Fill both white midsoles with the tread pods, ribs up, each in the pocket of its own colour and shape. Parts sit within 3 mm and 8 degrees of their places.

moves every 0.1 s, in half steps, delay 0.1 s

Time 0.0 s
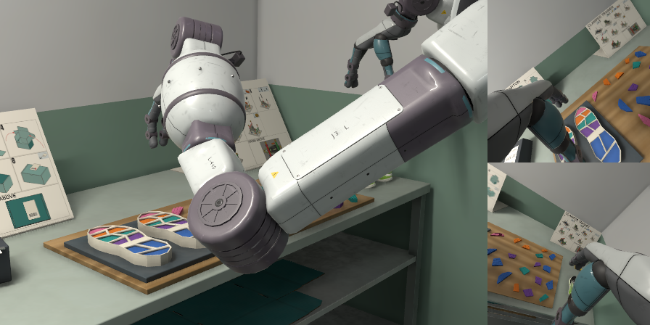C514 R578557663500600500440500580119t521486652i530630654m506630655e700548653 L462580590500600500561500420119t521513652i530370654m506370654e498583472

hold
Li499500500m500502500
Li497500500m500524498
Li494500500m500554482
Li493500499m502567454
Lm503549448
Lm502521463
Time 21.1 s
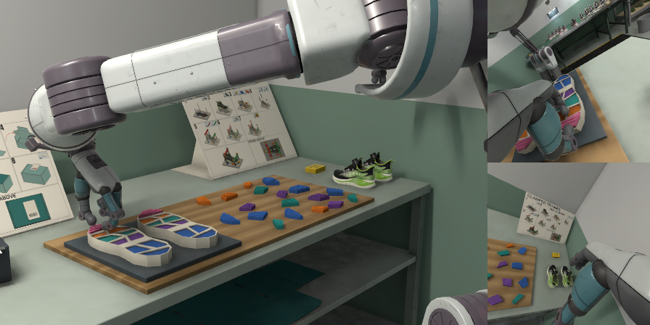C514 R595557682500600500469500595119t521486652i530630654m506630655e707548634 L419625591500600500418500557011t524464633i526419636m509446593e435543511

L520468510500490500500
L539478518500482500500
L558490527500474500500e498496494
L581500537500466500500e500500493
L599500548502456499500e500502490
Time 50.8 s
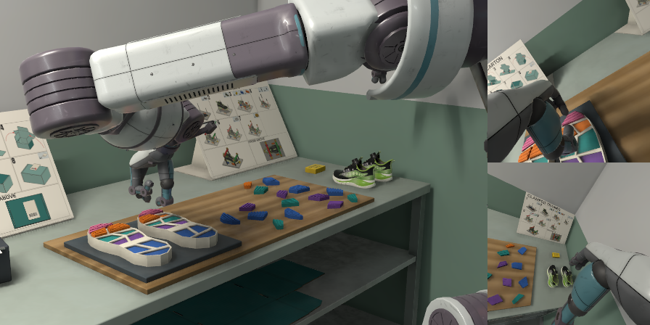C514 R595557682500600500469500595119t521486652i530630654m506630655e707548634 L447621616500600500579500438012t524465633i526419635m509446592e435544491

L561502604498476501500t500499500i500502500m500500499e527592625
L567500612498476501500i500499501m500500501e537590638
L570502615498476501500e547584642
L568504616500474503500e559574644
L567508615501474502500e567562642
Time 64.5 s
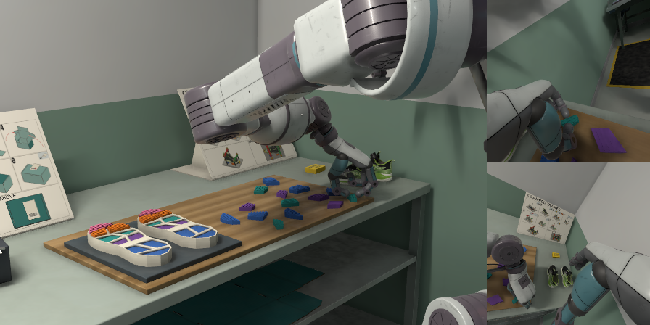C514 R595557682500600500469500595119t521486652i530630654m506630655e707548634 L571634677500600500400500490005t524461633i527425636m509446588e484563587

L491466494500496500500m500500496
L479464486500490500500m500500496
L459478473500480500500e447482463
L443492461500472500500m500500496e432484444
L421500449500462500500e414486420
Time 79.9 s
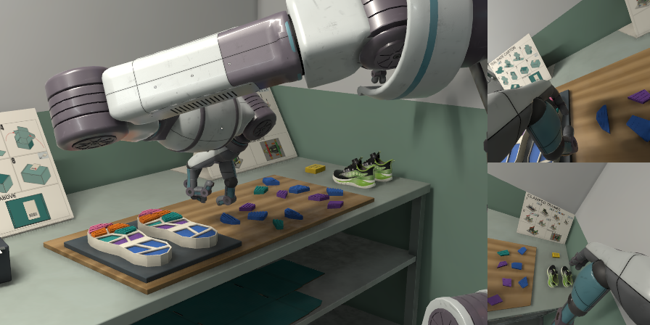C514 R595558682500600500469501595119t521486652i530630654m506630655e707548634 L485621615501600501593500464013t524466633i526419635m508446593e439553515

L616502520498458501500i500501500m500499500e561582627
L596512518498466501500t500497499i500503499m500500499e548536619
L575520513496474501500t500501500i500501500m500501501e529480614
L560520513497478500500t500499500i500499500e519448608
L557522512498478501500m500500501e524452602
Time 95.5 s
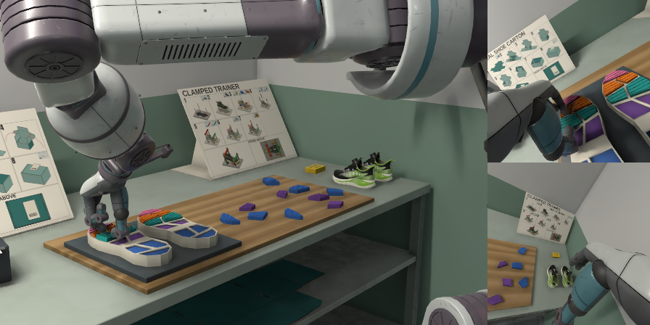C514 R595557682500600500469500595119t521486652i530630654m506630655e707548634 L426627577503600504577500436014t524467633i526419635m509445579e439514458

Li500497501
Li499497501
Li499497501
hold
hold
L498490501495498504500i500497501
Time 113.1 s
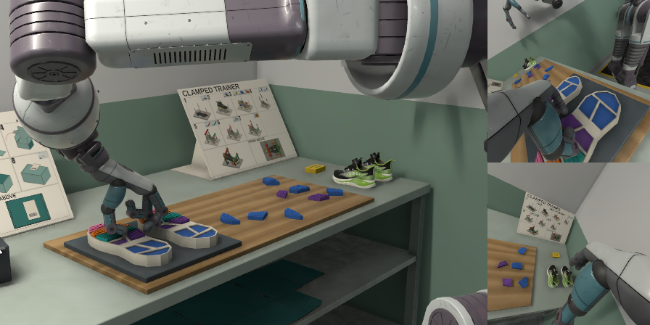C514 R595557682500600500469500595119t521486652i530630654m506630655e707548634 L441627581503600493412500452019t524469633i525415636m509445586e433518482

Lm500501506
hold
hold
L502488499508500504500
L502476499515500506500t500498500i500502500
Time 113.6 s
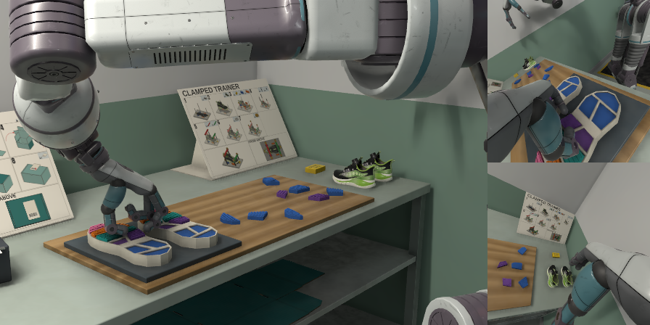C514 R595557682500600500469500595119t521486652i530630654m506630655e707548634 L441627581503600494412499452018t524469633i525415636m509446593e433518480

L508468507511502504500t500498499i500502499
L519470518504504502500t500496499i501504498m500500497
L533482540500508500500t500501500i500501500m500499500
L545496559500512500500t500500501i500499500m500500501e490494560
L560502580500518500500e488492590
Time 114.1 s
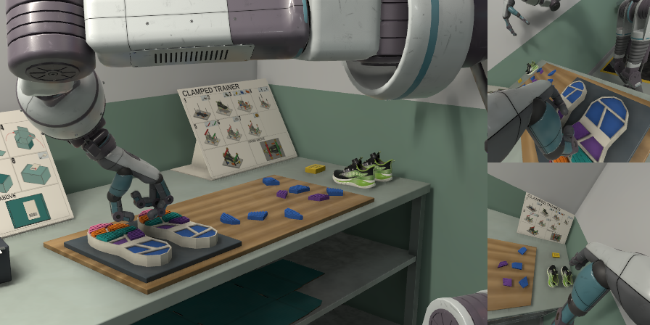C514 R595557682500600500469500595119t521486652i530630654m506630655e707548634 L445620587500600500410500456015t524467633i526418635m509446592e432517483

L574498594500520500500t500499500i500499500e489492608
L584502602500522500500e494498625
L585500606500522500500e501500627
L586498608500522500500e509500631
L587502605500522500500e517504632
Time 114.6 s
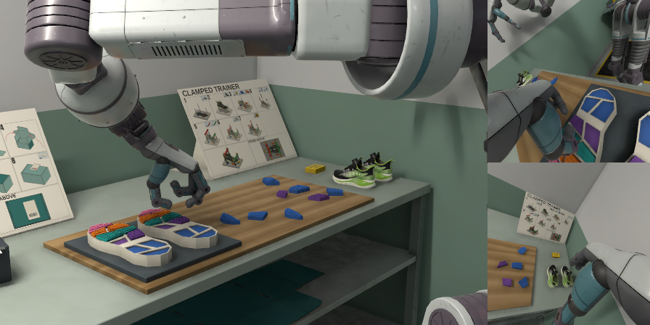C514 R595557682500600500469500595119t521486652i530630654m506630655e707548634 L465621612500600500404500473015t524467633i526416635m509446593e432516515

L586502608502524499500e525506632
L586504608502522499500e533510633
L587516605500522500500e543518633
L586520608501522502500e553522633
L585528606503524500500e565528632
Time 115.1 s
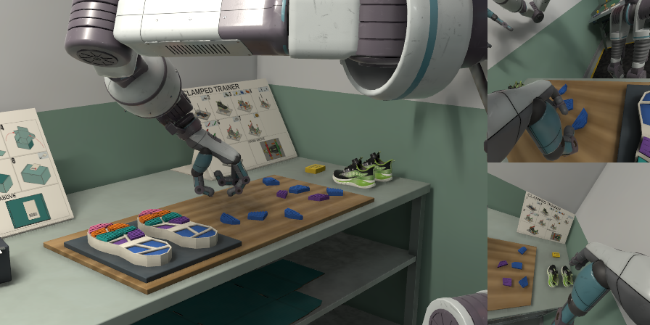C514 R595557682500600500469500595119t521486652i530630654m506630655e707548634 L488622640500600499400500493015t524467633i526416635m509446593e442520550

L587532605502524499500e572534628
L586520608503522500500e580530622
L584512604501522502500e588528616
L579504598501520502500e592524606
L573500590501518502500e594522594
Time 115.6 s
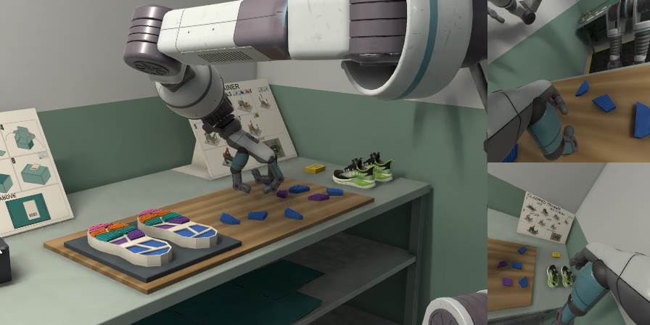C514 R595557682500600500469500595119t521486652i530630654m506630655e707548634 L510628668500600499401500515015t524467633i526417635m509446593e464528582

L563502573501516502500e584520577
L547502559503512500500e570516560
L530508540503508500500
L519512526501506502500
hold
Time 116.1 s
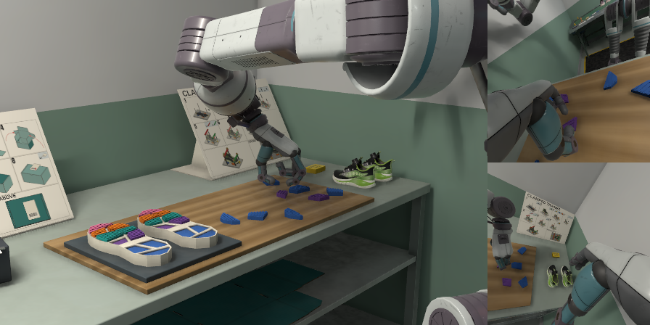C514 R595557682500600500469500595119t521486652i530630654m506630655e707548634 L524628684500600500403500526015t524467633i526417635m509446593e481532596

L502504503
hold
hold
hold
hold
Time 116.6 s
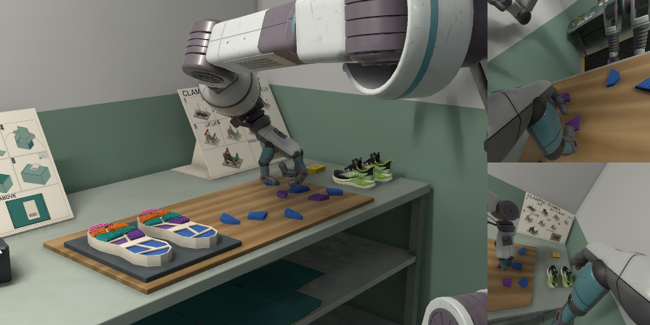C514 R595557682500600500469500595119t521486652i530630654m506630655e707548634 L524630685500600500404500527015t524467633i526417635m509446593e482533596

L500512500
L500524500
L502526499
L500518500t500499500i500501500
L500512500t500495500i501505500
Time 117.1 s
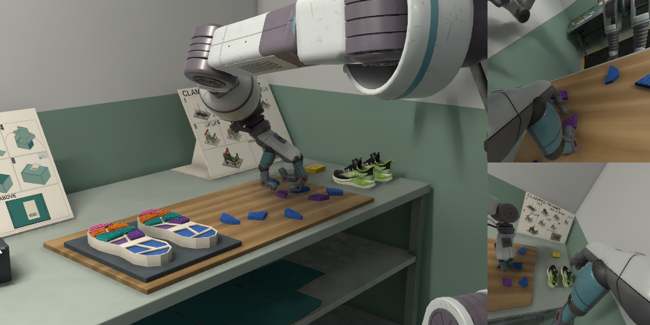C514 R595557682500600500469500595119t521486652i530630654m506630655e707548634 L524634685500600500404500527015t524467633i526417635m509446593e483536597

L500510500
Li501505500
Lt500503500i500504500
Lt500502499i500501499m500500499
Lt500499499i500502499m500500497
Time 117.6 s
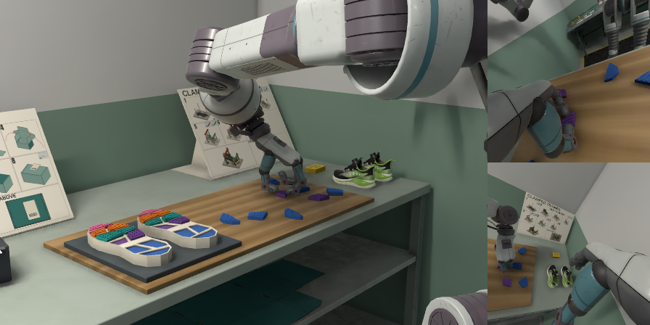C514 R595557682500600500469500595119t521486652i530630654m506630655e707548634 L524635685500600500404500527010t524464633i526422635m509446593e484537597

L500498500t500498499m500501496
L500488500t500497499i500503499m500500496
L499478498m500500496
L493468490500494500500t500497499i500503499m500500496e472470486
L483464478499486498500t500496499i500504499m500500496e451464472
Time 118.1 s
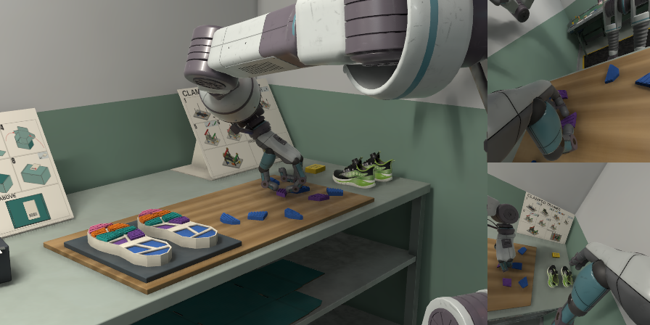C514 R595557682500600500469500595119t521486652i530630654m506630655e707548634 L524632685499600500404499526008t524464633i526423634m509446587e481534596

L465474461500472500500m500500496e425466447
L452490443500462500500t501495498i501505498m500500496e408472422
L438498424500448497500t501494498i501506498m500500497e392470396
L427500410500438497500m500499497e385464374
L418496399500432497500e387458357
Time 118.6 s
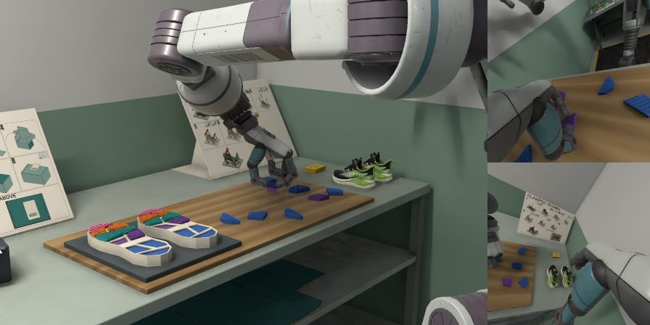C514 R595557682500600500469500595119t521486652i530630654m506630655e707548634 L513628671499600500400499493008t524463633i526424635m509446582e457524574

L416490396502428499500e401448352
L414480392500426500500t500494498m500499498e416442346
L416474393500426500500e430448345
L426474406499434498500e450450365
L437480417499444498500e468446394
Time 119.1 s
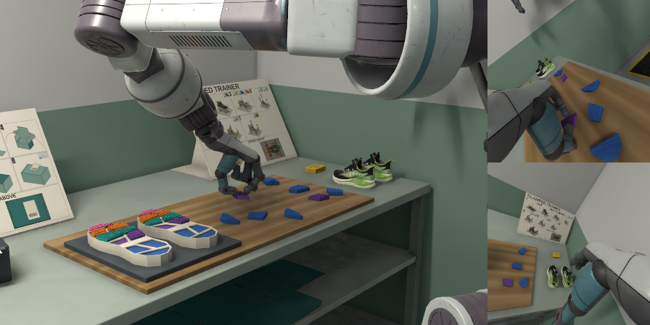C514 R595557682500600500469500595119t521486652i530630654m506630655e707548634 L491624644499600500425499434009t524463633i526424635m509444579e437510536

L441482429500450500500e479450406
L445492431499452498500e481478402
L448494434499454498500e482510393
L448500431497454500500e485540384
L439498426498448501500e491558362
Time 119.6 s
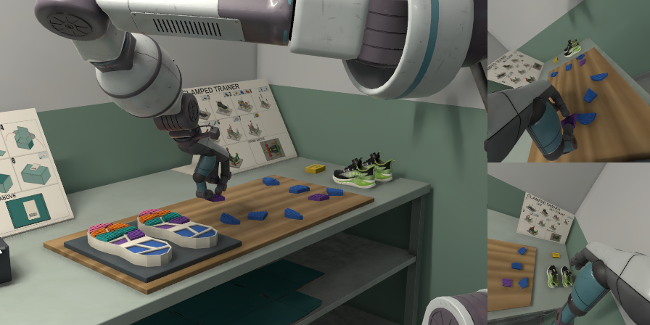C514 R595558682500600499469501595119t521486652i530630654m506630655e707549634 L477621625501600500460500408009t524463633i526424635m509444578e431508509

L426496416500438503500
L418502402500432503500
L418498399501428502500
L416500396500426500500
L416500396498426501500
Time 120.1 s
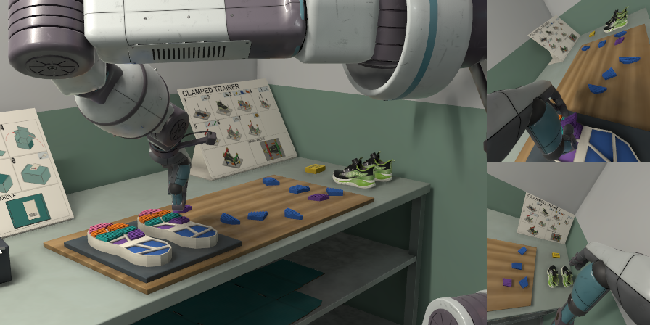C514 R595557682500600500469500595119t521486652i530630654m506630655e707548634 L457620601501600500518500402009t524463633i526424635m509444578e434518472

L420502400498428501500
L424502407498434501500
L432502421498444501500
L446502435497454502500
L462506453497466502500
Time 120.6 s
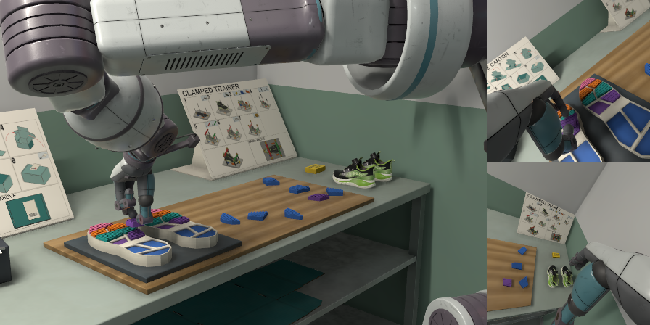C514 R595557682500600500469500595119t521486652i530630654m506630655e707548634 L438620578501600501569500427009t524463633i526424635m509444578e441519452

L477512470498478501500
L488514484498488501500
L495508494
hold
hold
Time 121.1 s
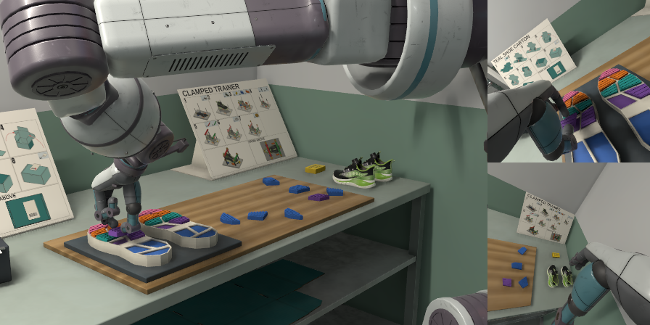C514 R595557682500600500469500595119t521486652i530630654m506630655e707548634 L433622572500600500579500438009t524463633i526424635m509444578e442519450

L500502500500498500500
L498508501505496496500
L498516501510494493500
L500518500508496494500
L499516498505498496500
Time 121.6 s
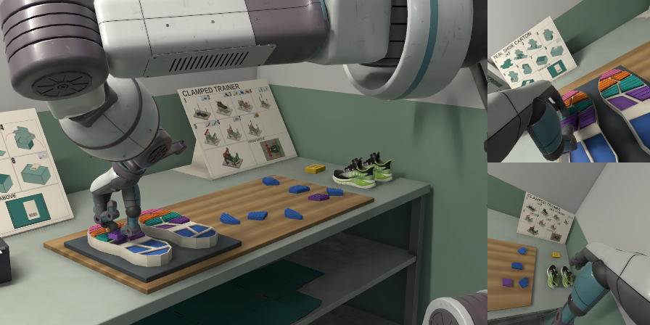C514 R595557682500600500469500595119t521486652i530630654m506630655e707548634 L433625572503600505581500441009t524463633i526424635m509444578e442519450

L500512500
L500508500t501495498i501504498e496492508
L500504500t500498499i500501499
L500502500t500501500i500499500
hold
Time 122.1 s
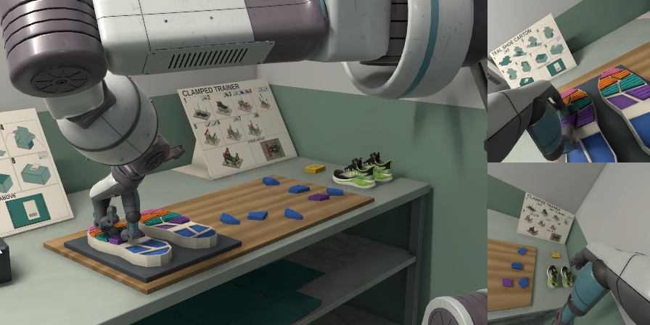C514 R595557682500600500469500595119t521486652i530630654m506630655e707548634 L433627572504600506581500441009t524464633i526424635m509444578e441518451

Lt500501500i500498500
Lt500502500
Lt500504500i499497500
Lt500503500i499497500m500500502
Lt500501500i500497500m500501505
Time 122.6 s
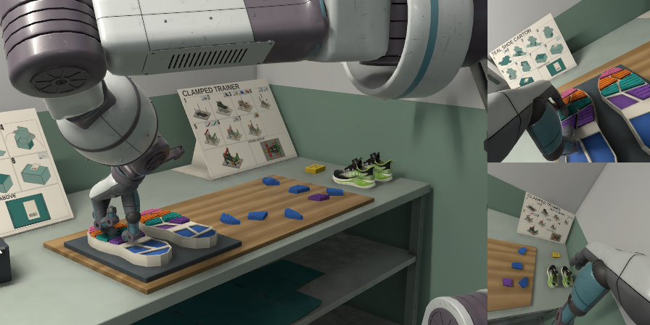C514 R595557682500600500469500595119t521486652i530630654m506630655e707548634 L433627572504600506581500441015t524468633i526420635m509444579e441518452

Lt500498500i500498500m500501505
Lm500501506
Lm500501506
Lm500500505
Lm500500503
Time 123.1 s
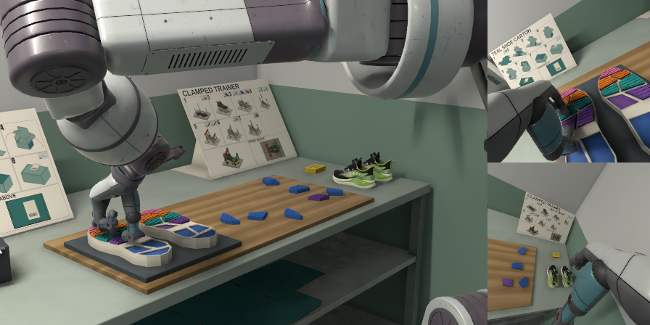C514 R595557682500600500469500595119t521486652i530630654m506630655e707548634 L433627572504600506581500441013t524466633i526419635m509446588e441518452

L501490502494500505500
L502478503489500508500t500502500i499498500m500500501
L511470512492508506500t500504500i499495500m500500502
L519472518497516502500m500500503
L536482531498530501500
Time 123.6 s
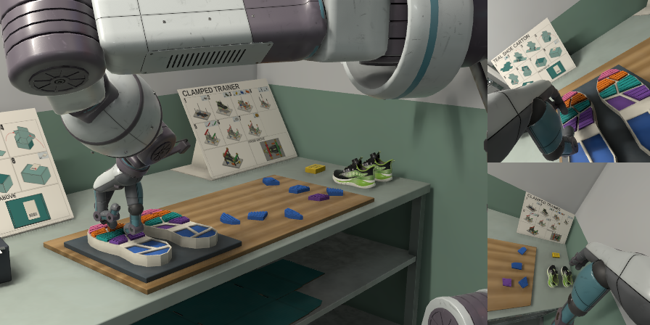C514 R595557682500600500469500595119t521486652i530630654m506630655e707548634 L435621574500600501577500437018t524469633i525414635m509446591e441518453

L552494546500544500500m500500502
L570500565499560498500
L585502579499572498500
L594500587502578499500
L598500589502582499500
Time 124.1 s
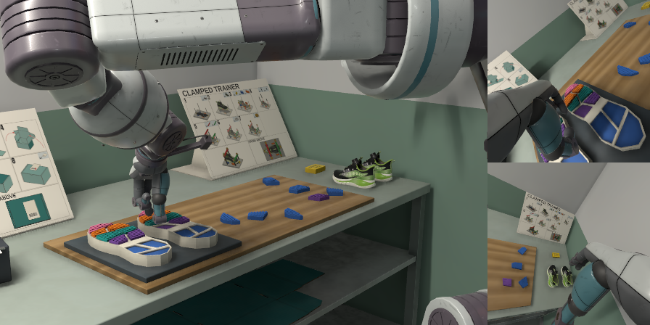C514 R595557682500600500469500595119t521486652i530630654m506630655e707548634 L454621591499600499533500406019t524469633i525414635m509446593e436517465

L596500588502580499500
L591500584500578497500
L586498580500574497500e482498609
L581498577500570497500e486492614
L580500575500566497500e492490622
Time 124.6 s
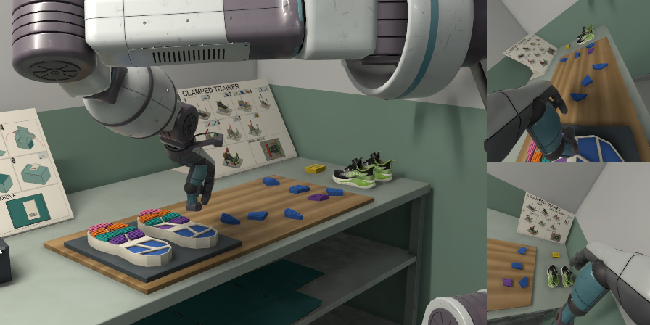C514 R595557682500600500469500595119t521486652i530630654m506630655e707548634 L477621612499600500466499406019t524469633i525414635m509446593e431518492

L580504572500566497500
L580502575502566499500
L584510577502570499500
L589520581499576498500e528532652
L594526587499580498500e543542663
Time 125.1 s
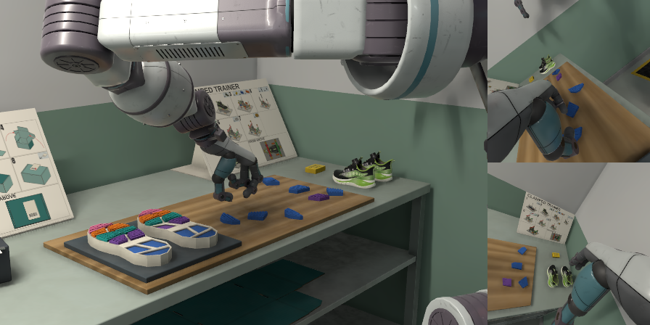C514 R595557682500600500469500595119t521486652i530630654m506630655e707548634 L498623631499600500417499444019t524469633i525414635m509446593e434521527

L599528591499582498500e560548668
L600522590502582499500e574546664
L598516586502580499500e589542661
L594506584501580502500e602542651
L594500584501580502500e616562640
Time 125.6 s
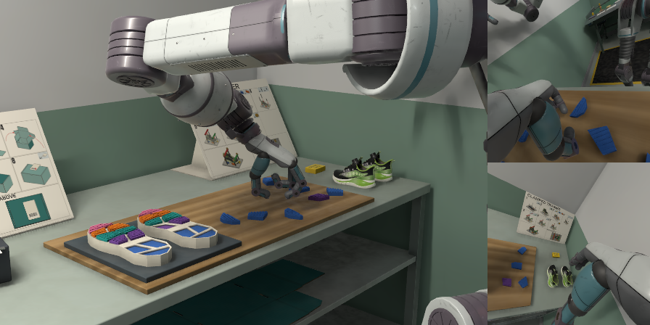C514 R595557682500600500469500595119t521486652i530630654m506630655e707548634 L524628654500600500401500514019t524469633i525414635m509446593e455533569

L592504581501576502500e628564629
L585504579501572502500e636540623
L574498572501564502500e633512610
L562500559501552504500e619502588
L544506542501538504500e594500562
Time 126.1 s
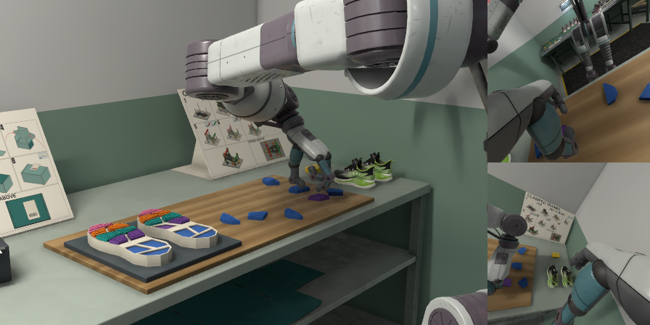C514 R595557683500600500469501595119t521486652i530630654m506630655e707548634 L545628673502600499427502569019t524469633i525414635m509446593e488542598

L527510529502526503500
L510510517502514503500
L502508506
hold
hold
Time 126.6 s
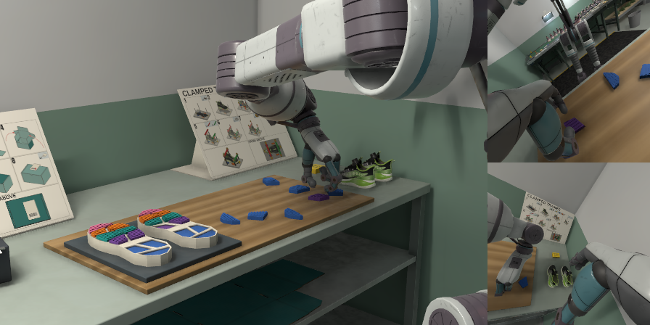C514 R595557682500600500469500595119t521486652i530630654m506630655e707548634 L549630677500600500436500577019t524469633i525414635m509446593e498543604

hold
L498510501500502500500
L498522501
L500526500
L498520501t500498500i500502500
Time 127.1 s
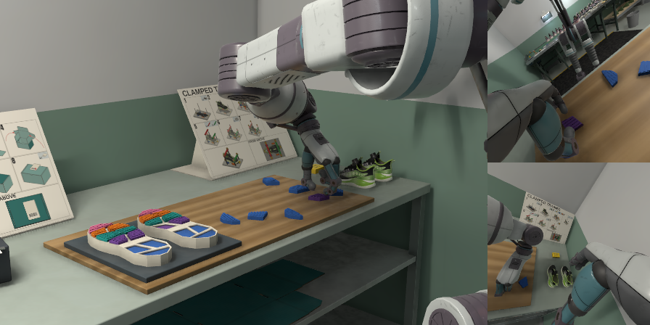C514 R595558682500600500469500595119t521486652i530630654m506630655e707548634 L549633677500600500437500578019t524469633i525414635m509446593e499545604

L498510501t500495500i501505500
L500506500
Li501505500
L500502500i500505500
Lt500502499i500501499
Lt500499498i500503498m500500497
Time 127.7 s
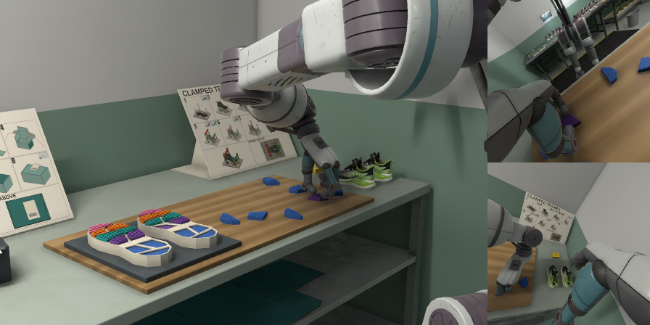C514 R595557682500600500469500595119t521486652i530630654m506630655e707548634 L549635677500600500437500578013t524466634i526419636m509446593e500546604

L500500500t501497498i501504498m500501496
L500490500
L499478498t500495499i501505499m500500496
L492468493500492500500m500500496
L481464484500482500500i501506498m500500496e452476479
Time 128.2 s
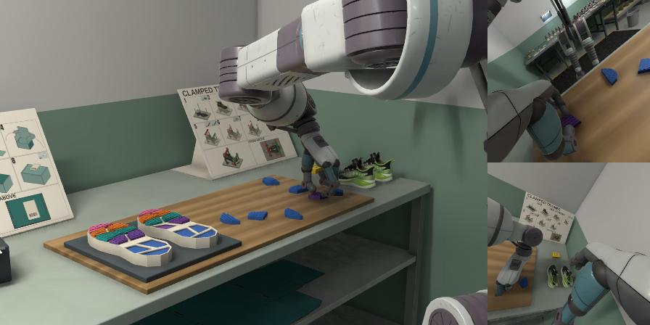C514 R595557682500600500469500595119t521486652i530630654m506630655e707548634 L549632677500600500437500577013t525466633i526419635m509446588e497544603

L465476471500468500500t500494498m500500496e424482460
L451490462500454500500e401492439
L435504444499440498500m500500496e378502412
L423502435499428498500e364496387
L415494431500420497500m500499497e364488367
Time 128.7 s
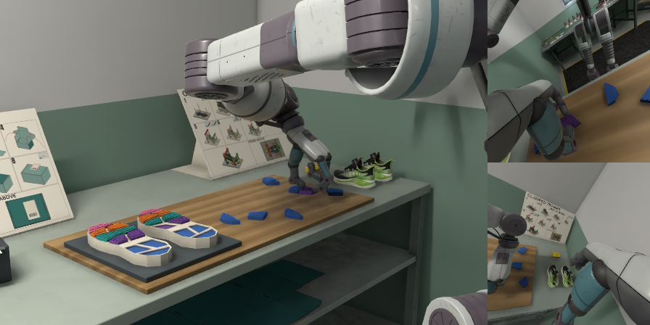C514 R595558682500600499469501595119t521486652i530630654m506630655e707548634 L537629667499600500412499548012t524466633i526419635m509446582e471541585

L414496427500418497500e374486357
L412498424500416497500e385482349
L411498422500414497500m500499499e397472344
L409490423502412499500e412460341
L411484422502412499500e427454344
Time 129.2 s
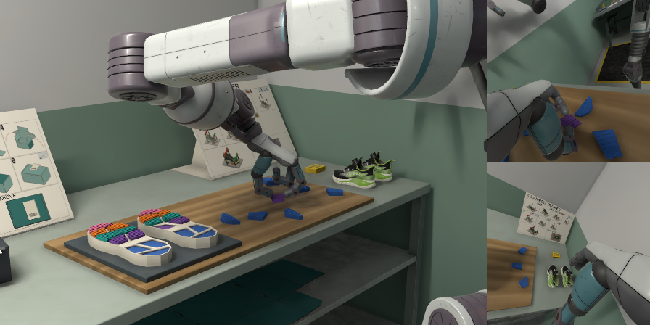C514 R595557682500600500469500595119t521486652i530630654m506630655e707548634 L515627649499600500403499475013t524466633i526419635m509445579e443534547

L416476428502418499500e444450357
L424478432499426498500e460456375
L430478438499432498500e472472381
L431484439500432500500e481498376
L431490439500430500500e489518376
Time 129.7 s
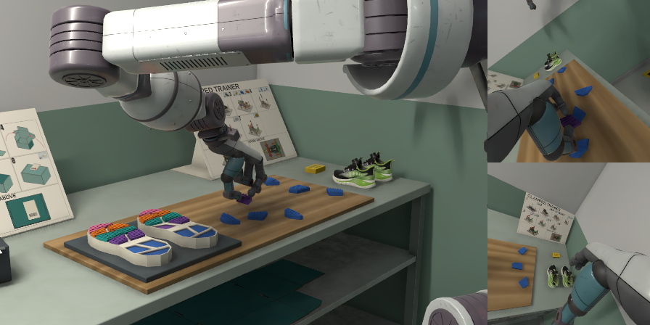C514 R595557682500600500469500595119t521486652i530630654m506630655e707548634 L494622631500600499442499419013t524466633i526419635m509444579e432526513

L430492440500432500500e496518385
L430496440500432500500
L428496442501430502500
L426502436500426503500
L421502432498422501500
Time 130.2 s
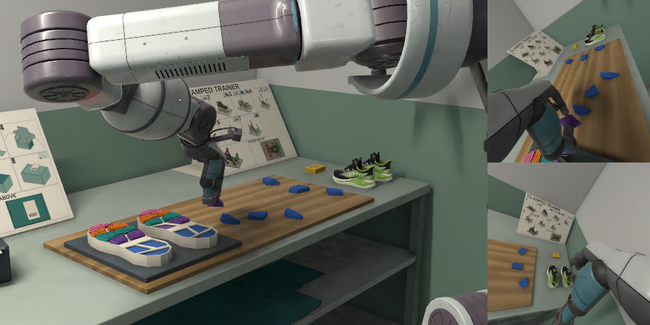C514 R595557682500600500469500595119t521486652i530630654m506630655e707548634 L476620615500600500501500400013t524466633i526419635m509444579e432526488

L419502433500422500500
L425502437498428501500
L437502447500440503500
L451504459500452503500
L467510473497466502500
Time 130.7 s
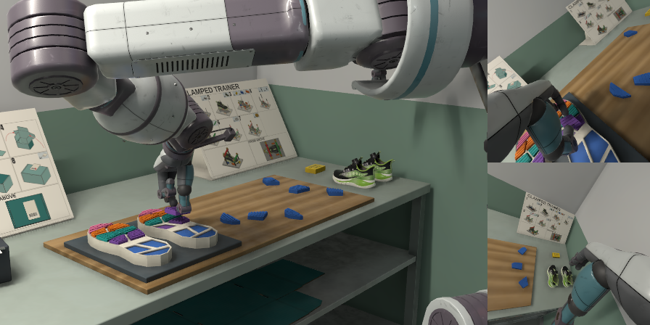C514 R595557682500600500469500595119t521486652i530630654m506630655e707548634 L457620599500600501558501419013t524466633i526419635m509444579e434522476

L480514483496478501500
hold
hold
L500502500
hold
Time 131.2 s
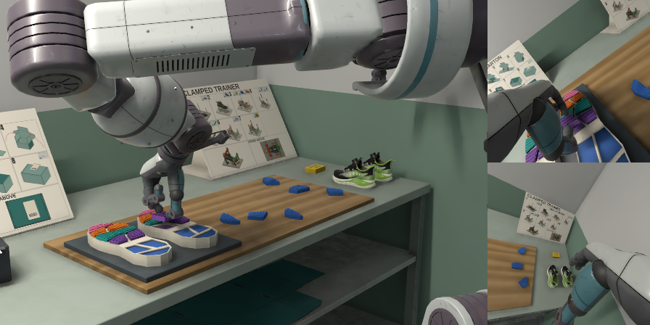C514 R595557682500600500469500595119t521486652i530630654m506630655e707548634 L453622596500600500569500427013t524466633i526419635m509444579e434522477

hold
hold
L502508499500496500500
L503516498500494500500t502494498
L503520498
L502518499500498500500
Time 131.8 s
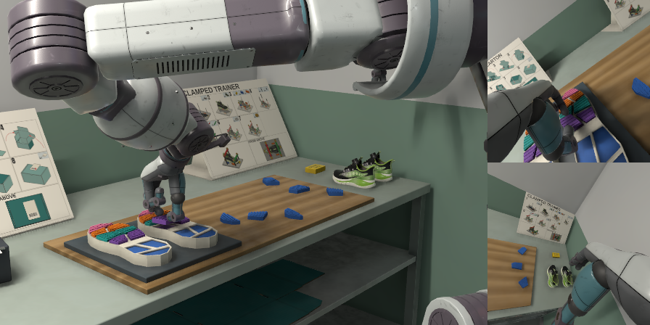C514 R595557682500600500469500595119t521486652i530630654m506630655e707548634 L454625596500600500571500429013t525466633i526419635m509444579e433523478

L500512500
L500508500t500496498i500505498
Lt500499500i500502500
Lt500501500i500499500
hold
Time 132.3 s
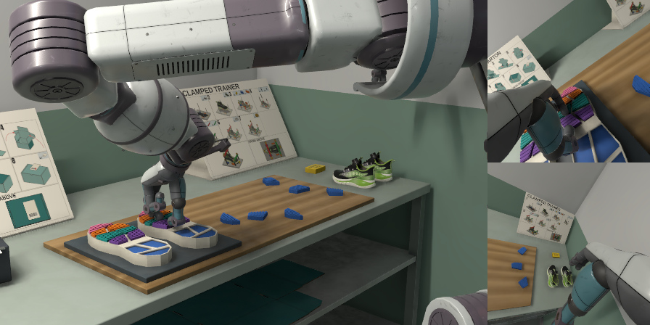C514 R595557682500600500469500595119t521486652i530630654m506630655e707548634 L454626596500600500571500430014t525466634i526420635m509444579e433524479

Lt500501500i500498500
Lt500502500i500498500
Li500497501
Li500496501
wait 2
Li499498501
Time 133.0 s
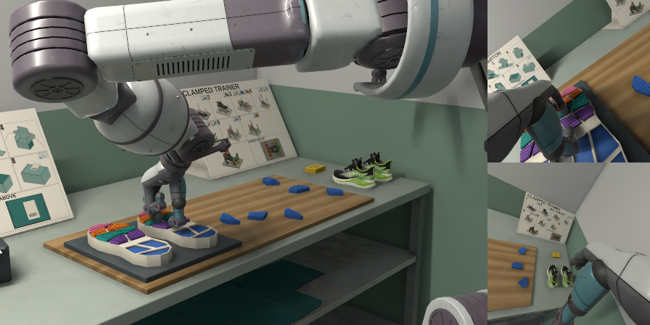C514 R595557682500600500469500595119t521486652i530630654m506630655e707548634 L454626596500600500571500429018t525469633i526416635m509444579e433524479

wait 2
L500490500
L501480502t500501500i499496501
L506472511t500503500i500495500m500501505
L516472521i500498499m500500507
L532482539m500500507
L545494556500502500500m500500507e493524563
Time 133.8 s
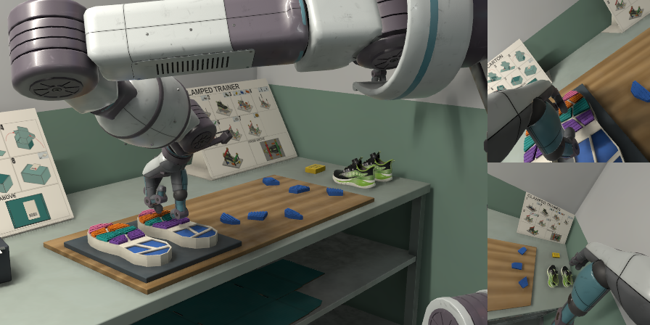C514 R595557682500600500469500595119t521486652i530630654m506630655e707548634 L456621598500600500571500430022t525471633i525412635m509445584e433525481

L560500575t499500500m500500506e493534590
L572500591m500501505e498542610
L580500600500502500500m500500503
L583500603
L586504603500504500500m500500501
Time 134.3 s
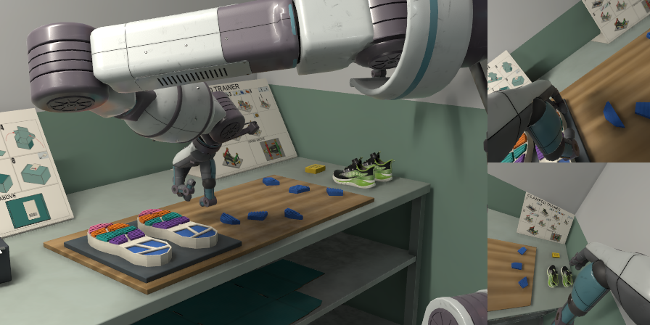C514 R595557682500600500469500595119t521486652i530630654m506630655e707548634 L473621620501600500570500428022t524472633i525412635m509446592e433536509

L584510604e528544629
L581518604501502502500e535540629
L583524603501502502500e545542626
L584528602e553544620
L584524604501504502500e560538615
